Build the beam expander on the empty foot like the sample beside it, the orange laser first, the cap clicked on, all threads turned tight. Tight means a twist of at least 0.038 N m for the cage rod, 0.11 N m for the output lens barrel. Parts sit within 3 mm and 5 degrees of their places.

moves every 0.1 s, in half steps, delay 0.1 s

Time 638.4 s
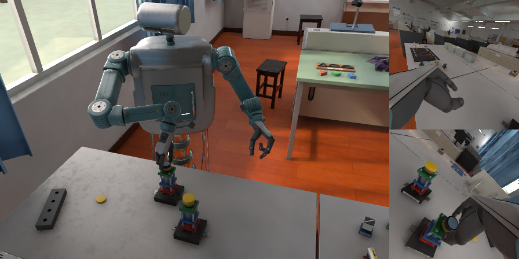C533 R463698488500600500468500405030t515516625i515578626m506544574e395647513 L553687487456561435417500556012t515472624i515434625m506456574e564693596

R498500500500390500500
R500498500500388500500
R500500500502388500500
R500500500500396498500e445462518
R500498498500408498500
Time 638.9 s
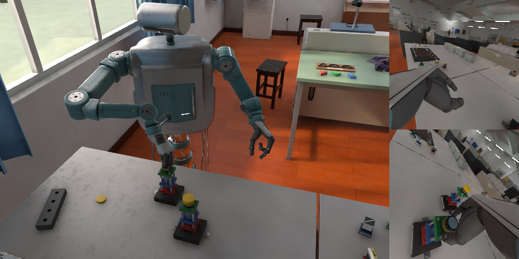C533 R462698488499600500562501422030t515516625i515578626m506544574e374639518 L552687487456561435417500556012t515472624i515434625m506456574e564693596

R500498498500414498500
R500500498500420498500
R501498496500424498500
R500498498500422500500
R500500500500416500500
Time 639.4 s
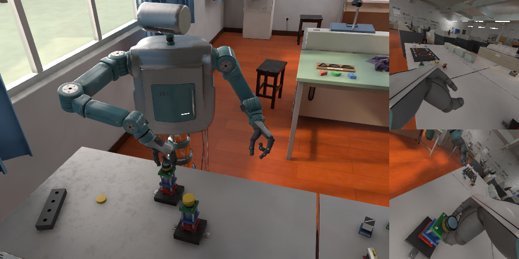C533 R462698488500600500599500484030t515516625i515578626m506544574e375636517 L552687487456562435417500556012t515472624i515434625m506456574e564693596

R502500502500410500500e549524482
R503500503500404500500
R503500503500396500500
R502500502500390500500e606504475
R500500502500388500500
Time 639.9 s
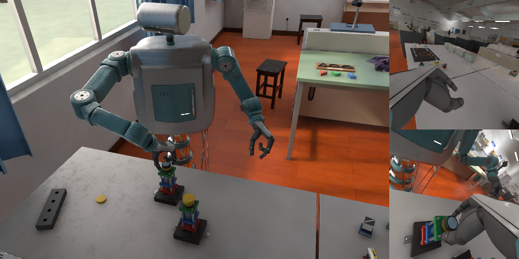C533 R463698488500600500576500565030t515516625i515578626m506544574e394640511 L552687487456562435417500556012t515472624i515434625m506456574e564693596

R500500500500388502500
R500502500500392502500t500502500i500497500e615486499
R500500500500424502500t500505500i500494500
Rt500505500i500494500
R498502500498494502500t500505500i500493500
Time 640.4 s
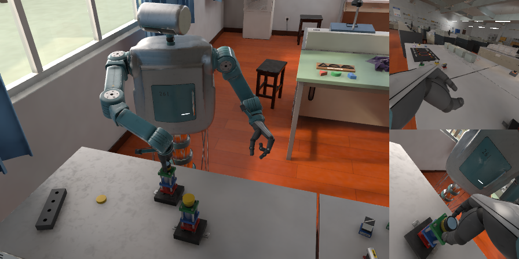C533 R463697488500600501502499600026t515518625i515574626m506544574e417638510 L553687487456562435417500556012t515472624i515434625m506456574e564693596

R498502500t500505500i500493500
Rt500505500i500493500
Rt500501499i500497499
Rt500506499i501492498m500500499
Rt501513497i502485496m500500497
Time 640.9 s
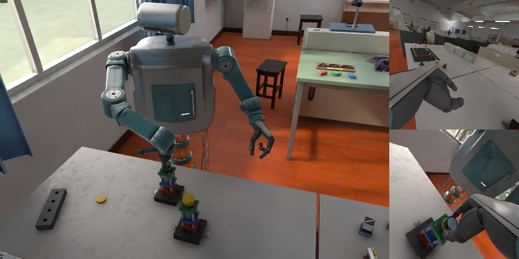C533 R463698488500600500502500600019t515522624i515568626m506544574e416638510 L552687487456562435417500556012t515472624i515434625m506456574e564693596

Rt501519495i502480494
Ri502481494m500500497
Rt502519495i503481494m500500497
Rm500500497
Rm500500497
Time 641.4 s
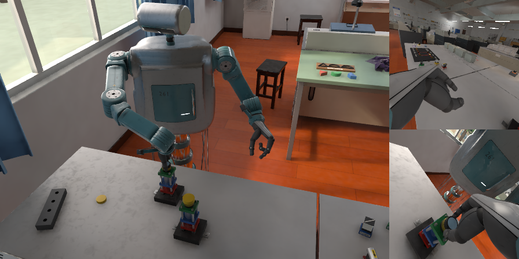C533 R463698488500600500502500600017t515523624i516567626m506544569e416638510 L552687487456562435417500556012t515472624i515434625m506456574e564693596

R500500500500502500500m500500497
R500500500500536500500
R500500498500578500500m500500497
R498500498500604500500e391508502
R498500498500612500500m500500497
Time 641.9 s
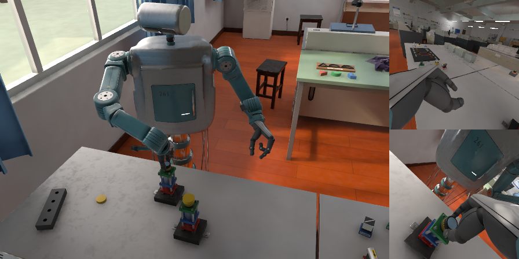C533 R463698488499600500546500589017t515524624i516567626m506544565e403640510 L552687487456562435417500556012t515472624i515434625m506456574e564693596

R498500498500614500500e381498520
R498500498500612498500
R496500499500604498500m500501499
R498500500498596498500e430462521
R498500500498590500500
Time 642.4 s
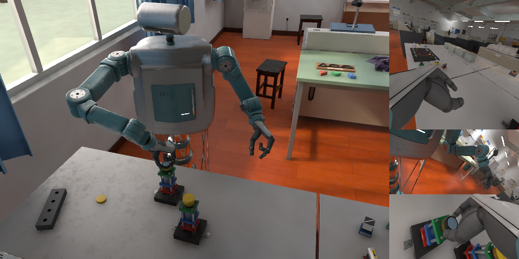C533 R463698488499600500598501520018t515524624i516567626m506544563e381639515 L552687487456561435417500556012t515472624i515434625m506456574e564693596

R498500500500582500500
R498500502500574498500e480480508
R498500502500572498500
R497502503500576500500
R500500502500582500500
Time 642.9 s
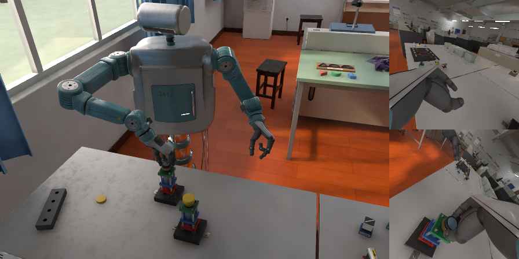C533 R462698488500600500584500445018t515524624i516568626m506545563e373632517 L552687487456562435417500556012t515472624i515434625m506456574e564693596

R500500502500590500500
R498500500500602500500t504518496
R500500500500610500500
R500500500498612502500e592532475
R500500502498588502500t501510498i500490498
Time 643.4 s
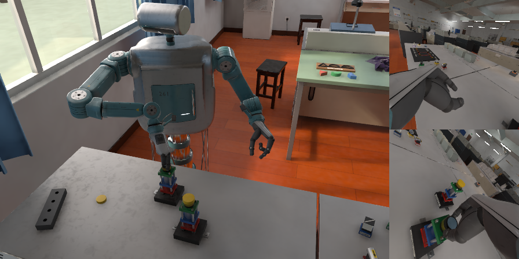C533 R462698488501600501518501402018t516524624i516567626m506545563e382640514 L552687487456562435417500556012t515472624i515434625m506456574e564693596

R502500502498546502500t499500500i500501500
Rt499499500
Rt500498500i501501500
R500500500t500498500i500501500
Rt500497500i500502500
Rt500494500i500508500m500499504
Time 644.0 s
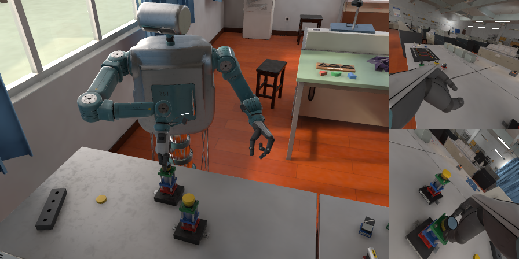C533 R462698488500600499488500401022t515521624i516570626m506545563e392643512 L552687487456562435417500556012t515472624i515434625m506456574e564693596

Rt500495500i499507500m500499506
Rt500497500m500500507
Rm500500506
Rm500500506
hold
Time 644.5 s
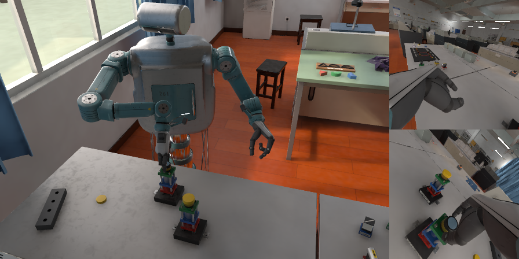C533 R462698488500600499488500401030t515516624i515577626m506544571e392643512 L552687487456562435417500556012t515472624i515434625m506456574e564693596

hold
hold
R500500500500476500500
R500500500502432500500
R498500500502402500500e416468520
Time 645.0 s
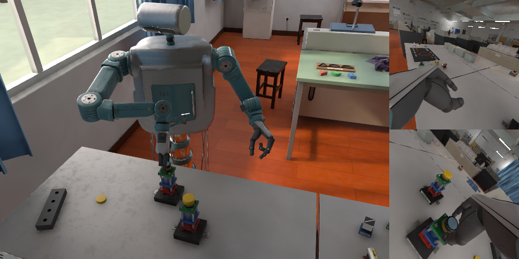C533 R463698488500600500501500400030t515516624i515577626m506544574e387642513 L553687487456561435417500556012t515472624i515434625m506456574e564693596

R498500500500390500500
R500500500500394498500
R502498498500404498500e462456512
R500498498500414498500
R500498498500422498500
